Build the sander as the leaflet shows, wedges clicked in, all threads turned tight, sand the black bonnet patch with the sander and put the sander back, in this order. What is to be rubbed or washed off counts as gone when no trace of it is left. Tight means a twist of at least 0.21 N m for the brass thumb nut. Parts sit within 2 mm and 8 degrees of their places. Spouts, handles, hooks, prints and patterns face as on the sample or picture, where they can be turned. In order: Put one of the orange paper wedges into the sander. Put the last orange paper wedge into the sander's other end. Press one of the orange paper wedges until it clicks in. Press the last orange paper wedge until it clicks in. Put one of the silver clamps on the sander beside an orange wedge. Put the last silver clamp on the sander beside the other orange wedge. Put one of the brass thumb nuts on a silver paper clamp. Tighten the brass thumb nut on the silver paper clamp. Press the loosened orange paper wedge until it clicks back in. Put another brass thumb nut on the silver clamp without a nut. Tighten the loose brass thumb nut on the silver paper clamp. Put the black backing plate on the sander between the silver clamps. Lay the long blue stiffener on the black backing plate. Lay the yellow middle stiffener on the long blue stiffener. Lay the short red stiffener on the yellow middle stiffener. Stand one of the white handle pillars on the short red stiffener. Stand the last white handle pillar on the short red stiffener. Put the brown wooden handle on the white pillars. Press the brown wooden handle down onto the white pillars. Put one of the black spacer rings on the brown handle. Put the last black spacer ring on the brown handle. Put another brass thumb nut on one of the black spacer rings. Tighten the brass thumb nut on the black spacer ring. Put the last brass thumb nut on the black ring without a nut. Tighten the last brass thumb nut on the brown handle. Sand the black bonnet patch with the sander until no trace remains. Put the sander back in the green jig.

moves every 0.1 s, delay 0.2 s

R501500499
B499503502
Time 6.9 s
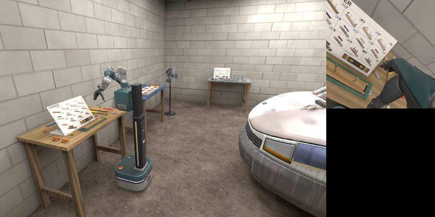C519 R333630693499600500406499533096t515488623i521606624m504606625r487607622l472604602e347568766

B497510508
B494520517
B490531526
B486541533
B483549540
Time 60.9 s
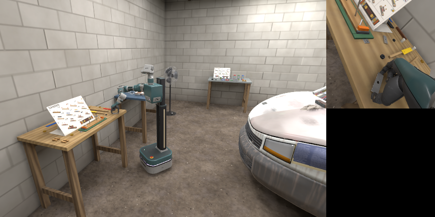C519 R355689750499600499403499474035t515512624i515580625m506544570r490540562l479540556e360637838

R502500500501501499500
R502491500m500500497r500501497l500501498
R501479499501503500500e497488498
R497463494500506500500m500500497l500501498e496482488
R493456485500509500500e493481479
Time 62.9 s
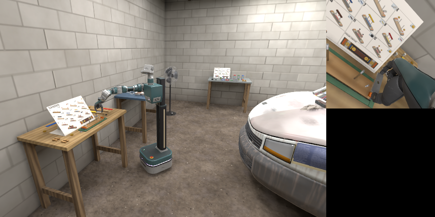C519 R327666699501600501404500529035t515512625i515580626m506545562r489543556l478542551e365623775

hold
hold
hold
R502506499500501501500
R503512499499501502500e501505499
R503514499e500505500
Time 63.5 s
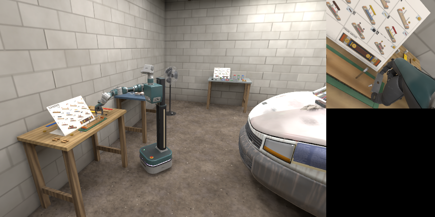C519 R326672700500600500405500531035t515512625i515580626m506545562r489543556l478542551e365627775

R502510500
R502509500
R501505499
hold
hold
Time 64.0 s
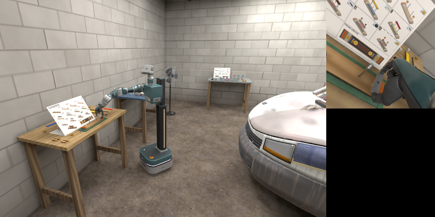C519 R327678699498600499405499531035t515512625i515580626m506545562r489543556l478542551e365630775

hold
R502507500
R502513500
R501515500
R501510500e502504499
R502505500e501499499
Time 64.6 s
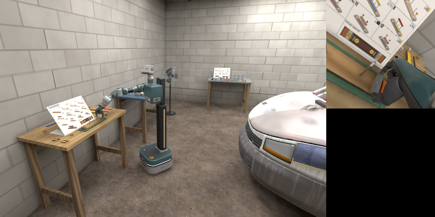C519 R327681699498600499405499531035t515512625i515580626m506545562r489543556l478542551e365632775

Re501499499
hold
hold
hold
hold
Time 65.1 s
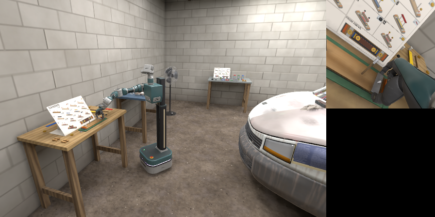C519 R327684699498600499405499531035t515512625i515580626m506545562r489543556l478542551e365632775

R501500500t501509499i501490499
Rt500503500i500497500
Rt500499500i500501500
Rt500499500i500502500
Rt500499500i500502500
Rt500498500i500502500
Rt500495500i500505500m500499502r500499501l500499501
Rt500496500m500499506r500499502
Rt500498500m500498507r500498506l501498505
Rm500499507r500499504l501499504
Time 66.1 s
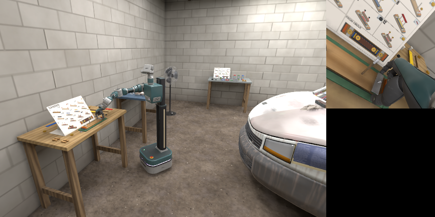C519 R327684699498600499405499531043t515507625i515585626m506544564r490543556l478541551e366632775

Rm500500506r500499506l501499506
Rr500499505
R501497500l501499503
R501488500
R502477500m500500501r500500501l500500501
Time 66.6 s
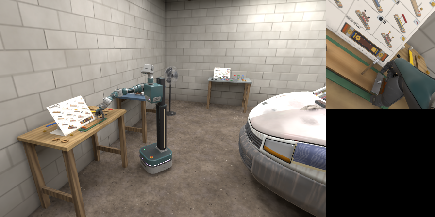C519 R327684699498600499405499531044t515506625i515587626m506543573r490540565l479539558e365632775

R502463500
R502453500
R501449500
R501452500e503472497
R502462499e504476496
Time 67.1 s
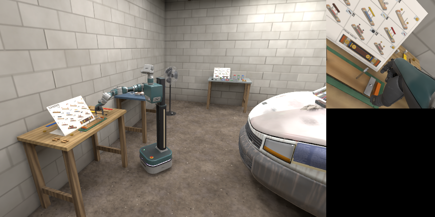C519 R327668699498600499405499531044t515506625i515587626m506543574r490540566l478539560e365626775

R502472500e503484497
R502485499
R501494500
hold
hold
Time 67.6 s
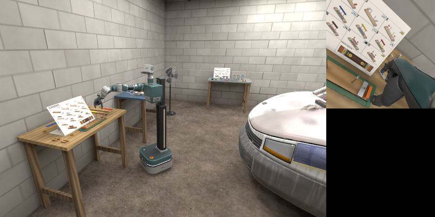C519 R327654699498600499405499531044t515506625i515587626m506543574r490540566l478539560e366617774

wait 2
R502495500e500496499
R502487500e500489499
R501477500e500479499
R501473500e501474499
R501471500e501472498
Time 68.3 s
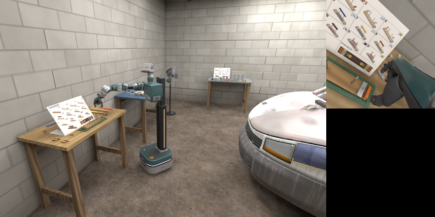C519 R327650699498600499405499531044t515506625i515587626m506543574r490540566l478539560e366614774

R502474499e501475498
R502480499e501481499
R502489500e501488499
Re501496499
R501499500e501501499
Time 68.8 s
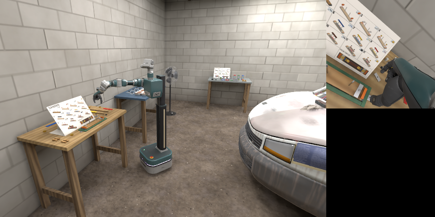C519 R327638699498600499405499531044t515506625i515587626m506543574r490540566l478539560e366602774

hold
hold
hold
B500501498
B501503487
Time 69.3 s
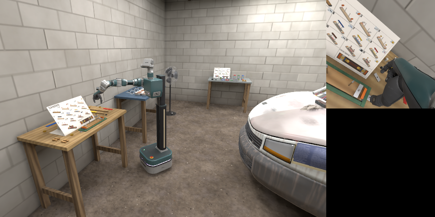C519 R327638699498600499405499531044t515506625i515587626m506543574r490540566l478539560e366601774

B502507469
B503510450
B503513437
B503513432
B503513435
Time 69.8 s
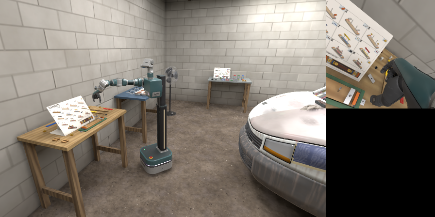C519 R320638711498600499408499540044t515506625i515587626m506543574r490540566l478539560e366601780

B503511446
B502508463
B501504482
hold
hold
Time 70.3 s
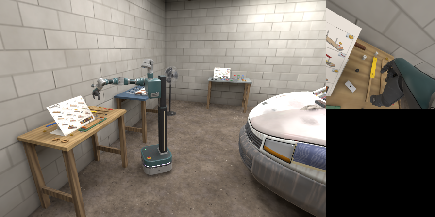C519 R310638736498600499418499557044t515506625i515587626m506543574r490540566l478539560e368601796

hold
hold
hold
R504502500500496500500t500499500i500502500
R506505500500491499500
R509508502499485499500
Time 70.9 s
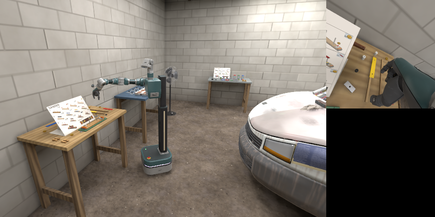C519 R310638736498600499418499557044t515506625i515587626m506543574r490540566l478539560e368601797

R511509502499481499500
R512511502499479499500
R512511501499479498500
R512512501499479498500
R512512501498479499500e499507525
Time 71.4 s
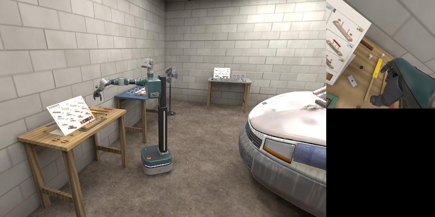C519 R314642736500600498406500534046t515505625i515589626m506543574r490540566l478539560e367604807

R512511502498479499500
R512511502497480499500
R512511502497480499500
R512512502497479500500
R512511501497479500500
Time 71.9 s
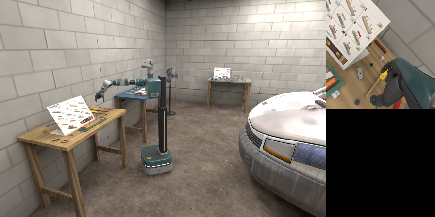C519 R319648737503600496400503498046t515505625i515589626m506543574r490540566l478539560e366608820

R512512501497479500500
R510513500497479500500
R506517499498480501500
R493525493498483501500e502513503
R479534486497488501500e500516490
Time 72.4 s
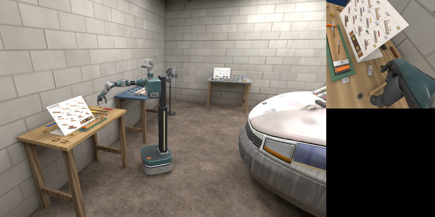C519 R324655738505600493407502462046t515505625i515589626m506543574r490540566l478539560e368614831

R467539481e498518475
R464537480499501500500e498518467
R466531482e499515465
R471526485500503501500e500512467
R477520488500503501500e502510472
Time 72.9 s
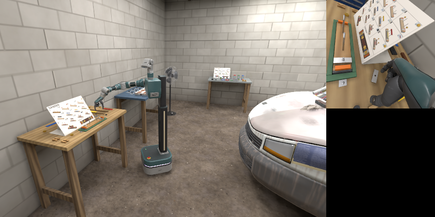C519 R313671732506599491415501447046t515505625i515589626m506543574r490540566l478539560e368622824

R483515491e502506477
R491508495
R497503498500501501500
hold
hold
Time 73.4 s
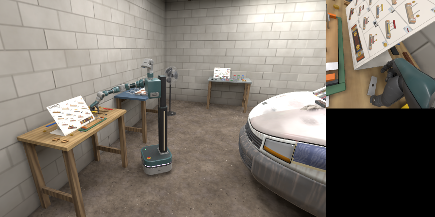C519 R302680727506599491414500450046t515505625i515589626m506543574r490540566l478539560e368626812

hold
R503507501
R503514502
R503518502
R502514501
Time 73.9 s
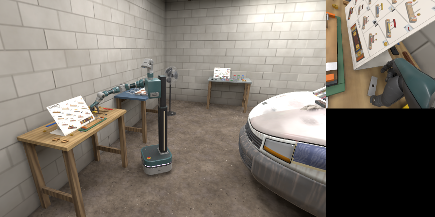C519 R302682727505599491413500450046t515505625i515589626m506543574r490540566l478539560e368626812

R503512500
R502509500
R501506499
R501502499
Rt501503500i501498500m500500499
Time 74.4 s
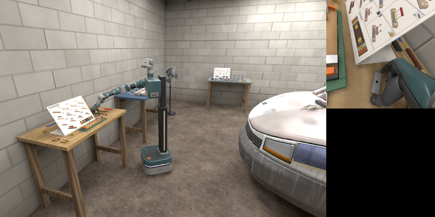C519 R303689727505599491413500450046t515505625i515589626m506543574r490540566l478539560e369630812

Rt501508500i501493500m500500497r500500497l501500498
hold
Rt501512500i501490500m500500497r500500497l501500497
Rt500512499i500489499m500500497r500500497
Rt500512499i500489499m500500497l501501497
Rt500512499i500489499m500500497r500500497
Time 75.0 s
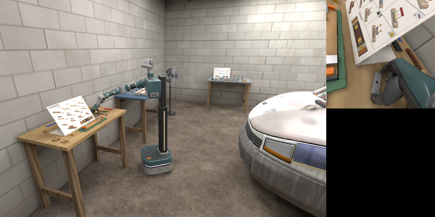C519 R303689727505599491413500450038t515510624i516583626m506543571r490540563l479539557e369630812

Rt501513499i501489499m500500497l500500498
Ri501488499m500500497r500501497l500500498
Rm500500497l500500498
R501500500
R502490500t500513499m500501498r500501498l500501499
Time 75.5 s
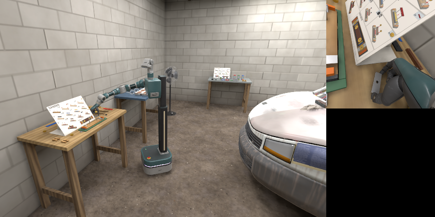C519 R303689727505599491413500450035t515512624i515581625m506543566r490540559l479540554e369630812

R503479501
R508469503499500500500
R515468506m500501499r500501499l500501499
R524468510500498500500e498485526
R532468514501497500500e499485530
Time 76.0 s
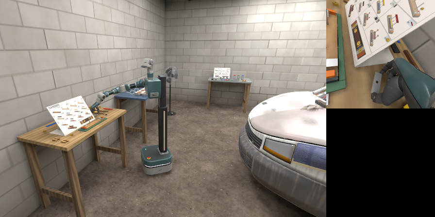C519 R303682728505599491413500450036t515512624i515581625m506544563r490542557l478541552e368628814

R538465517500496500500e501485535
R541464518500496499500e503485535
R541466521500492499500e505485536
R539471523501487500500
R532481523500483500500
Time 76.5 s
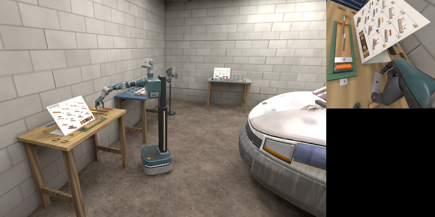C519 R319666735505599490416499446036t515512624i515581625m506545563r490543556l478542551e368620830

R525490521500480499500
R519496519500479499500
R516498518500479500500
R516499518500480500500
R516499518500480500500
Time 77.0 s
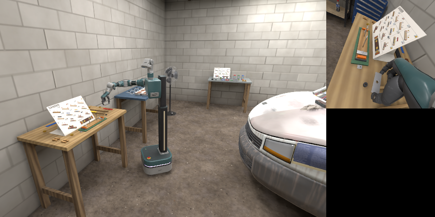C519 R333657746507599493434499425036t515512624i515581625m506545563r490543556l478542551e373617846

R516499519500480499500
R515499519500479500500
R515499518500479500500
R516499518500479500500e507501512
R516499518500480500500e507500512
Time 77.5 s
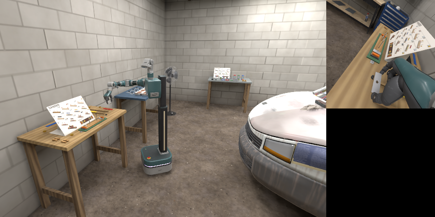C519 R340657756509599496463499407036t515512624i515581625m506545563r490543556l478542551e377619855

R516499519500480500500
R516499518500480500500
R515499518501480500500
R515499518501479500500
R516499518500479500500
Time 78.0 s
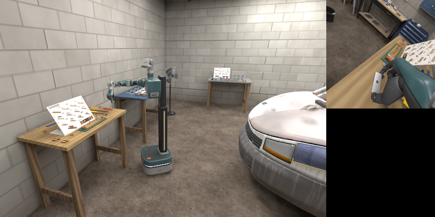C519 R348657765510600499498499400036t515512624i515581625m506545563r490543556l478542551e380619860

R516499518500480500500
R516499519500480500500
R516499519500480500500
R516499518500480499500
R516499518501480500500e501497502
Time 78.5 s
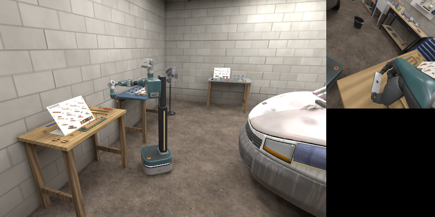C519 R355657775509600503533500405036t515512624i515581625m506545563r490543556l478542551e383620863

R516499518501480500500e502495504
R516499518500480500500
R516499518500480500500
R515499518500480500500
R514499516501482500500
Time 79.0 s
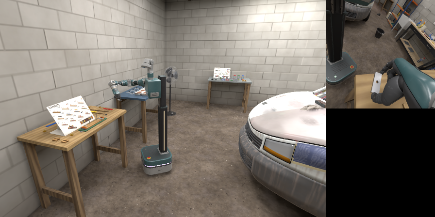C519 R363656785508600506563500422036t515512624i515581625m506545563r490543556l478542551e384619865

R512499513501485500500
R509499509501490500500
R505499504500495500500
hold
hold
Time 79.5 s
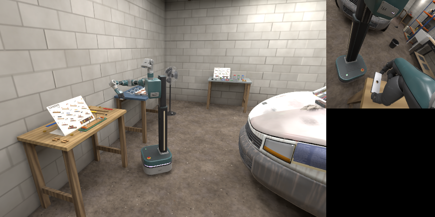C519 R368656792505600508582500443036t515512624i515581625m506545563r490543556l478542551e385620867

hold
B503503502
B509507504
B516513507
B523519509
B530524512
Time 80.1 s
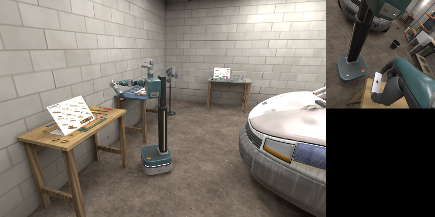C519 R368656791505600508583500444036t515512624i515581625m506545563r490543556l478542551e384620865

B536529513
B541533516
B545538518
B549541520
B552544521
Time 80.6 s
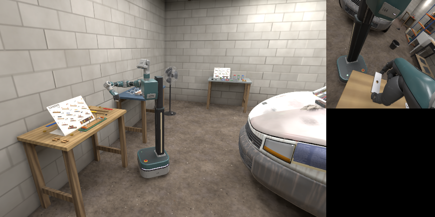C519 R356656770505600508585500448036t515512624i515581625m506545563r490543556l478542551e369620845

B555546522
B557548523
B558548523
B558549523
B558548523
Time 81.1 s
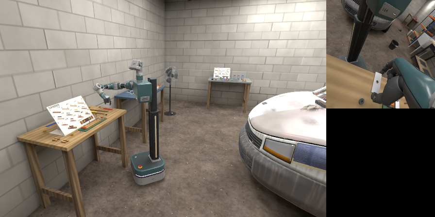C519 R339656732504600509589500454036t515512624i515581625m506545563r490543556l478542551e346620808

B556547522
B554545522
B551543521
R502499501 B548540519
B544536517
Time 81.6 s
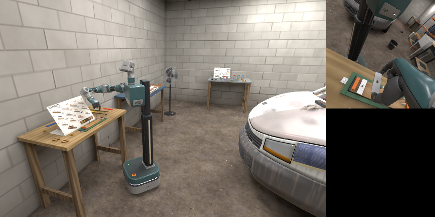C519 R322656690504600509592500461036t515512624i515581625m506545563r490543556l478542551e324620767

B539532515
B534528513
B528523511
B521517508
B514511506
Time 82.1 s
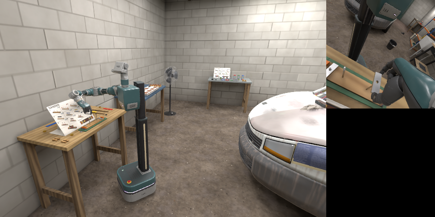C519 R313656658503600509594500467036t515512624i515581625m506545563r490543556l478542551e310620735

B507506503
hold
hold
hold
R501500498
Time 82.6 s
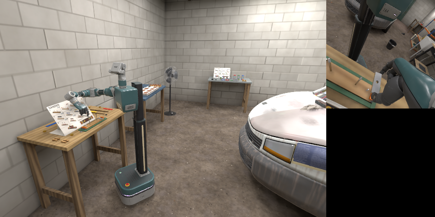C519 R310656649503600509595500469036t515512624i515581625m506545563r490543556l478542551e306620725

hold
hold
hold
hold
R501509499
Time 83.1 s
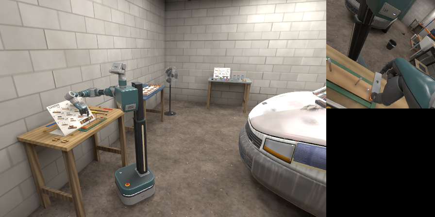C519 R310656648503600509595500469036t515512624i515581625m506545563r490543556l478542551e306620724

R501520498
R501529498
R501530498
R500527498
R501521498500500500500
R501512498
